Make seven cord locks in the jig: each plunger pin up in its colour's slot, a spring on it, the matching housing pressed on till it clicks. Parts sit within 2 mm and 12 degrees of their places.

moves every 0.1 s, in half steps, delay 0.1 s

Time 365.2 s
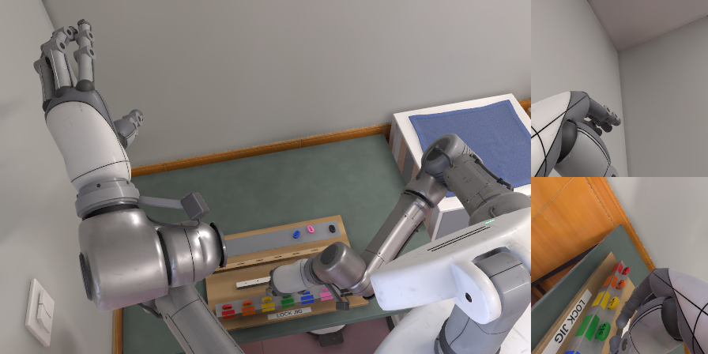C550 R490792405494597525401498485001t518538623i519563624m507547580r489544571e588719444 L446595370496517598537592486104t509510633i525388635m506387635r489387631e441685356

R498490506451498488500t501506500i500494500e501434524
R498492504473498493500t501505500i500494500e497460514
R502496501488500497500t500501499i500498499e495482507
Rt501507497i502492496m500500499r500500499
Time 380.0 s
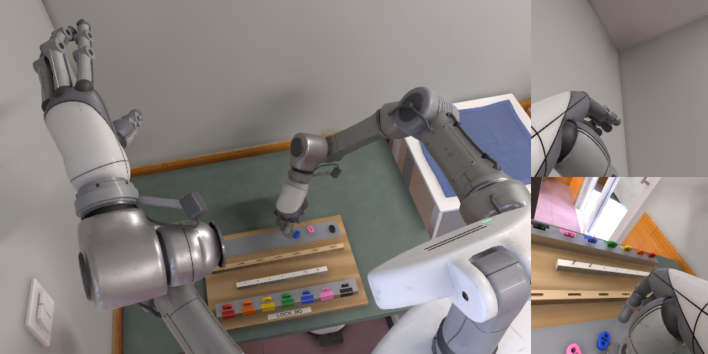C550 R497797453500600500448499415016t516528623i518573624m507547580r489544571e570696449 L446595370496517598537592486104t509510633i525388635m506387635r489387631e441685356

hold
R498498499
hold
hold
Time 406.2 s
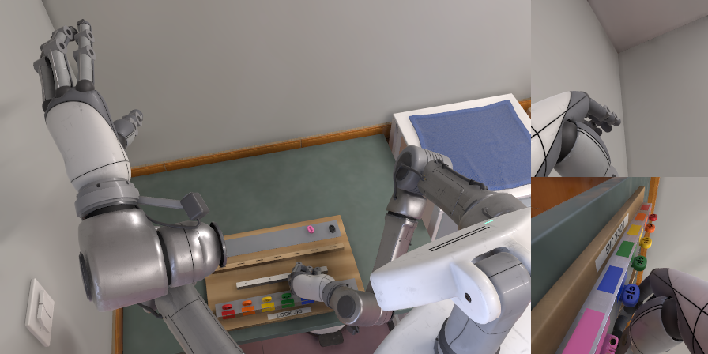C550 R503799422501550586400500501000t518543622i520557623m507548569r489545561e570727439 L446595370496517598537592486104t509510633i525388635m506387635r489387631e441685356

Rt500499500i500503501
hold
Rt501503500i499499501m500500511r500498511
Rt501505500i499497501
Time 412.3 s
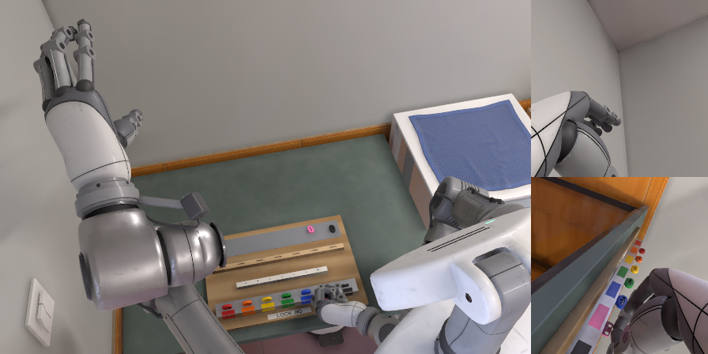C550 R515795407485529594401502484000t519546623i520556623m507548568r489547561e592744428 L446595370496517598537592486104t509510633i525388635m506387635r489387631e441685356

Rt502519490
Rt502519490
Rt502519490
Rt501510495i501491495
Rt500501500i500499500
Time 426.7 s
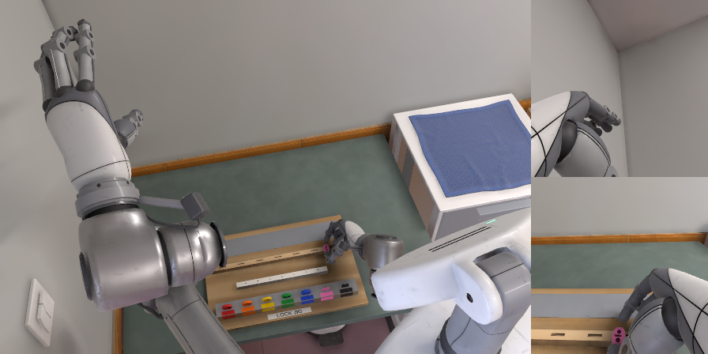C550 R517800439441581505508500600018t516527622i518575624m507547580r489543571e628766382 L446595370496517598537592486104t509510633i525388635m506387635r489387631e441685356

R506504496500494500500
R506504496500494500500
R502504496500494500500
R496504498
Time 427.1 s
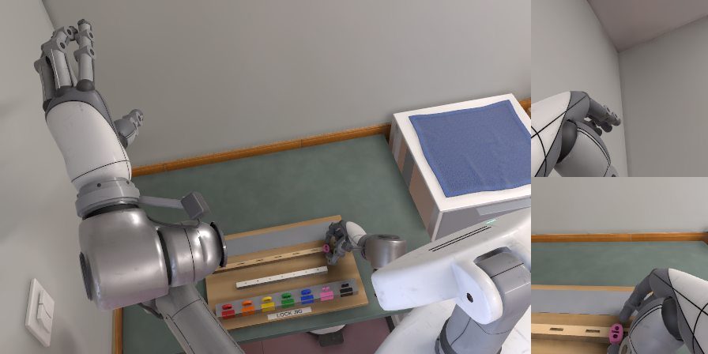C550 R518801438441581502503500600018t516527622i518575624m507547580r489543571e630765383 L446595370496517598537592486104t509510633i525388635m506387635r489387631e441685356

R496504498
R496502498
Rt501503500i500497500
R499500497t501505500i500495500
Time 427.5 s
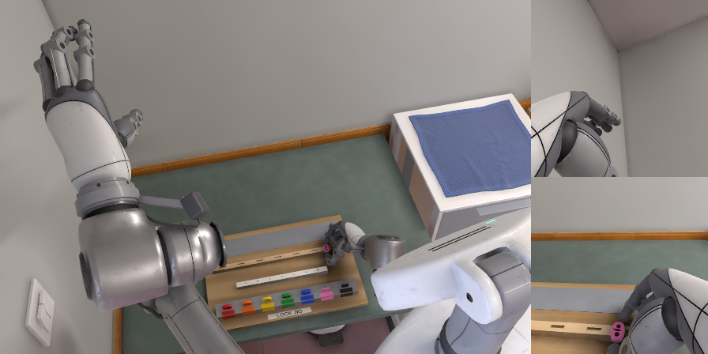C550 R517802438441581502503500600017t516528622i518574624m507547580r489543571e630765383 L446595370496517598537592486104t509510633i525388635m506387635r489387631e441685356

hold
Rt501505500i501495500
Rt501505500i501495500
Rt500501500i500499500
Rt500503499i500496498m500500498r500500498
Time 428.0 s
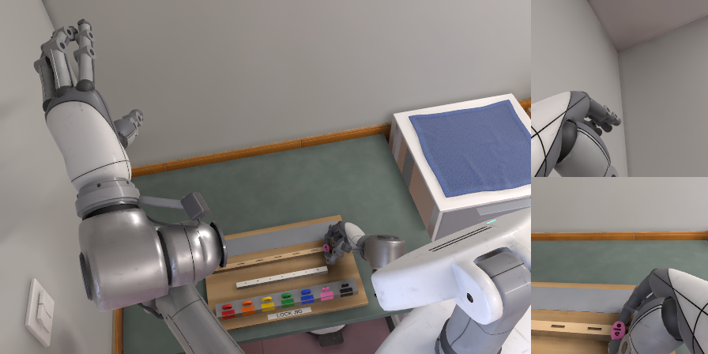C550 R517802438441581502503500600010t517533623i518570624m507547580r489543571e630765383 L446595370496517598537592486104t509510633i525388635m506387635r489387631e441685356

Rt500504498i500495497m500500496r500500497
R499496497t501506499i501494498r500500497
R499492497m500500497r500500497
R499484497501500498500t500505499i500496499m500500497r500500497
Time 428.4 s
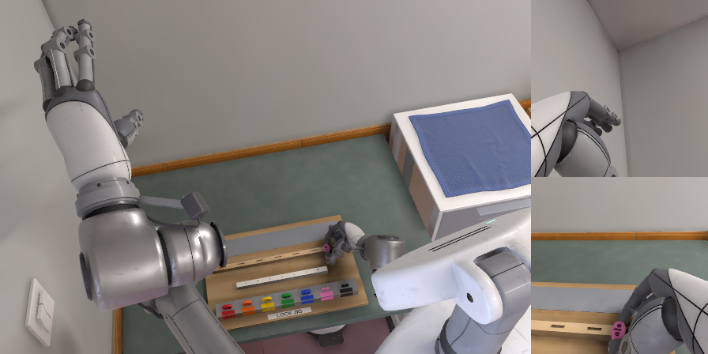C550 R517802438441581502503500600009t517533622i518569623m507547576r489544568e630765383 L446595371496517598537592486104t509510633i525388635m506387635r489387631e441685356

R500476496502498496500t500503499i500497499m500500497r500500497
R497474490501488487500m500500497r500501498
R494478483502472473500e500468574
R492480473508456458500e491454602
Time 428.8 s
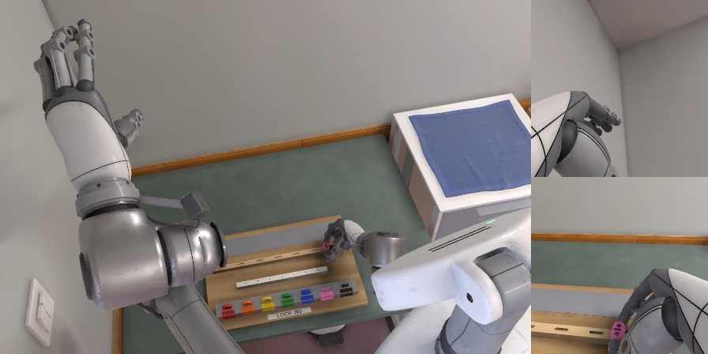C550 R517798437447585499497499600009t517533622i518569624m507547573r489544565e630762391 L446595370496517598537592486104t509510633i525388635m506387635r489387631e441685356

R488478465516444446500e476446611
R487478458523436443500t500504499m500500501e461448607
R487478453530432443500i501495499m500501500r500500499e451454592
R489482448537432446500t500505498i501495498m500501499e446464575
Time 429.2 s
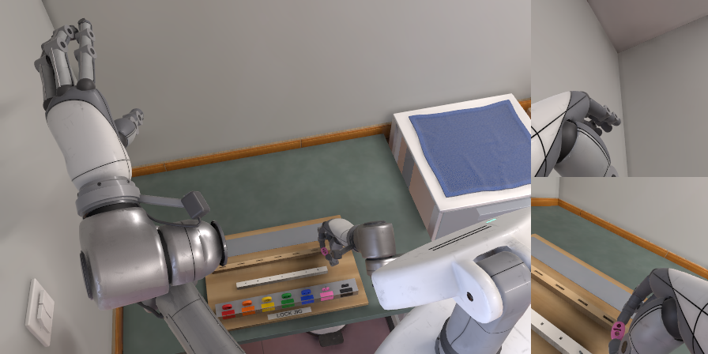C550 R516794429488599500451494587009t517533622i518569624m507547573r489545565e623752411 L446595371496517598537592486104t509510633i525388635m506387635r489387631e441685356

R490486446544432451500i501494498r500501498e446472558
R491494447550432458500m500500498e452480543
R494498446554430464500r500501498e462484530
R497502445557430471500m500500498e474488522
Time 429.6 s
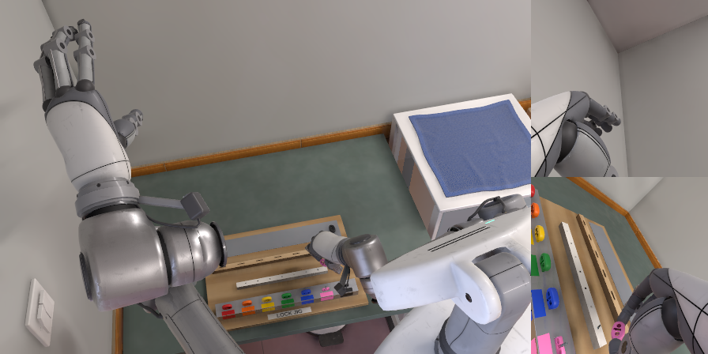C550 R515792421510595530417491555009t517533622i518569624m507548571r489545563e614748420 L446595370496517598537592486104t509510633i525388635m506387635r489387631e441685356

R499504445558430479500e489488517
R501506449558432485500e501486513
R504506454555438492500e510482513
R504508465542452498500e513482512
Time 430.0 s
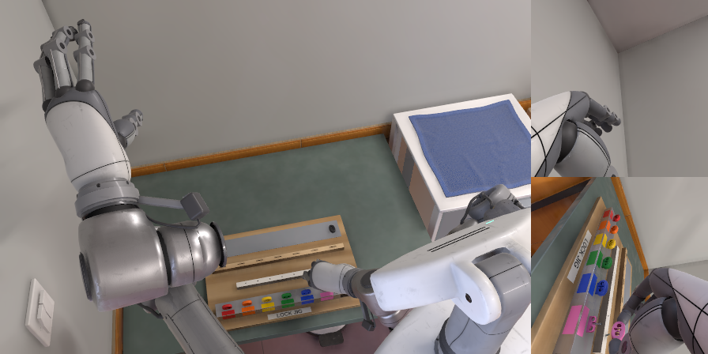C550 R514792412497571570400492505010t517533622i518569624m507548570r489546562e613745423 L446595370496517598537592486104t509510633i525388635m506387635r489387631e441685356

R503506477525470502500
R500502489510484502500
Rt500505499i500496498
R501498498500498500500t500503500i500497499m500500501r500500501
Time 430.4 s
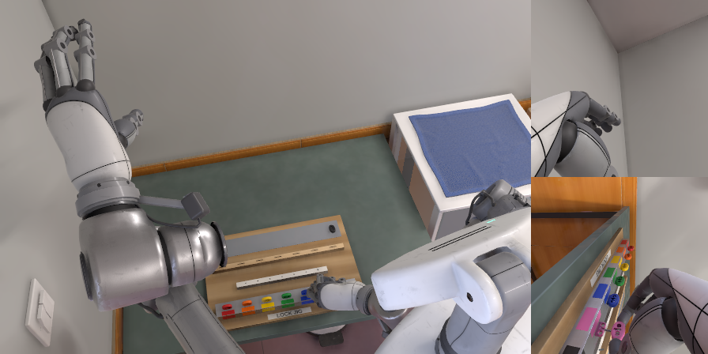C550 R514793408482559579402492484010t517533622i518569624m507548570r489546562e615743424 L446595370496517598537592486104t509510633i525388635m506387635r489387631e441685356

R501498498m500500502r500499502
Rm500500503
Rr500499502
R500500500
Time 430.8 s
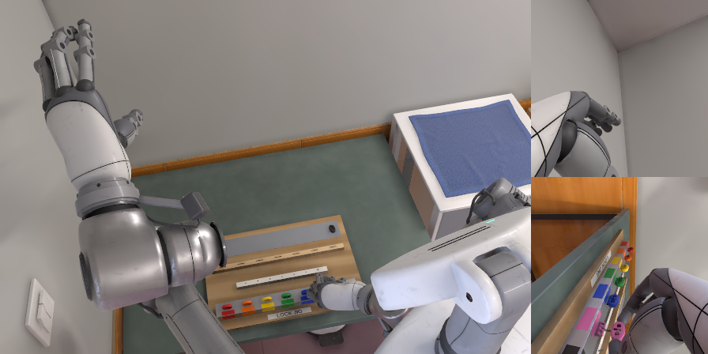C550 R514793408482559579402492483010t517533622i518569624m507548572r489545564e615743424 L446595370496517598537592486104t509510633i525388635m506387635r489387631e441685356

R500500500498500499500
R500502500
R500502500
R500504500
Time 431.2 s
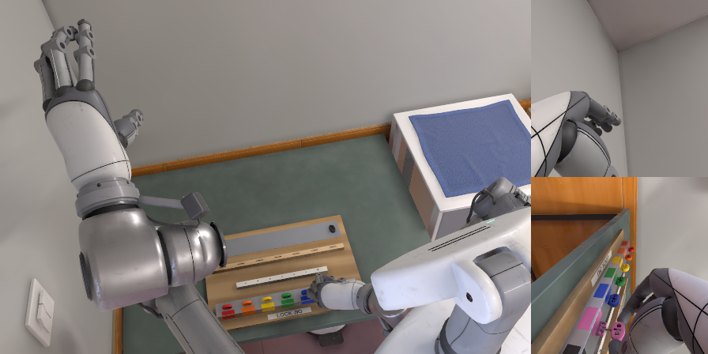C550 R514793409482560578402493483010t517533622i518569624m507548572r489544565e615743424 L446595370496517598537592486104t509510633i525388635m506387635r489387631e441685356

R501506498
R502508496
R499508497
R499506497
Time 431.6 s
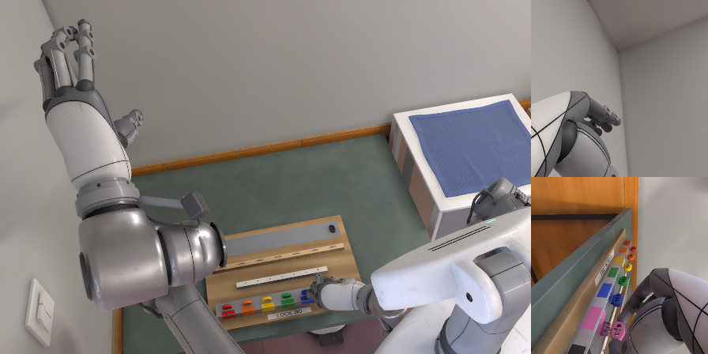C550 R514795409482559578402492483010t517533622i518569624m507548572r489544565e615744424 L446595370496517598537592486104t509510633i525388635m506387635r489387631e441685356

R501504498
R501504498
R501502498
hold
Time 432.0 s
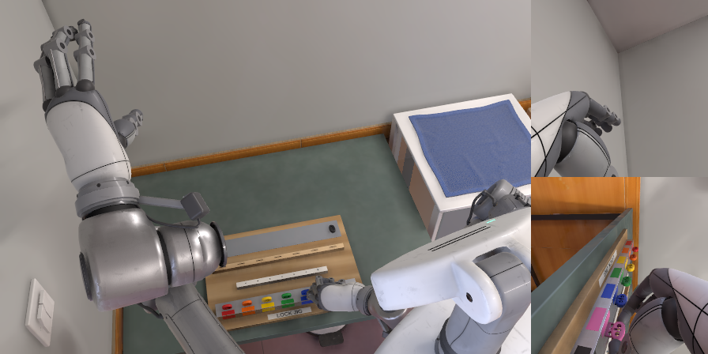C550 R514796409482559578402492483010t517533622i518569624m507548573r489544565e615744423 L446595370496517598537592486104t509510633i525388635m506387635r489387631e441685356

hold
R501498498501500498500m500499501
Rt500502500i500498500
Rt500499500i500501500m500501500
